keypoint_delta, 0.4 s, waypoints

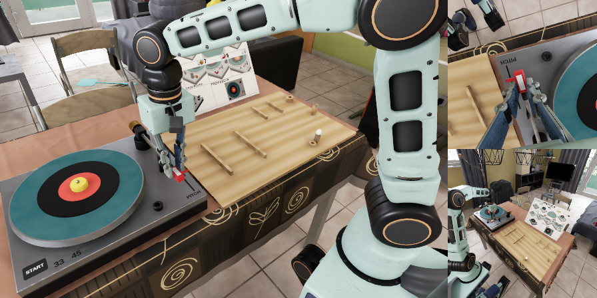R -107 447 488, 0 100 -1, -81 0 -59, 17. Base. Camera 583, 1 63 78, 100 -2 0

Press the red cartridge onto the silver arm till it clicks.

R501500500511500512483500492 B500501500
